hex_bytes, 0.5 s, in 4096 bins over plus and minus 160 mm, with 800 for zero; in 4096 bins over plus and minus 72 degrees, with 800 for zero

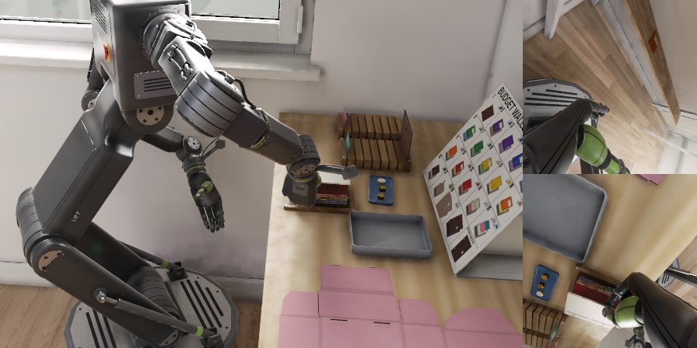R 150 763 1263, 27 27 92, -15 96 -23, 0, tips 15 42 124, 16 53 125, 7 46 63, -10 43 56, -22 42 51. L -113 1008 1490, 2 8 -100, -54 -84 -7, 96, tips 15 12 123, 21 -106 124, 4 -106 125, -13 -107 122, -28 -104 102. Base. Camera 1616, 2 51 86, 100 -3 0

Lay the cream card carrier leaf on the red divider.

80085F831800800800FFF800800800800800800800800800800800800800800800800800800800800800000800800800800800800800800800800800800800800800800800800
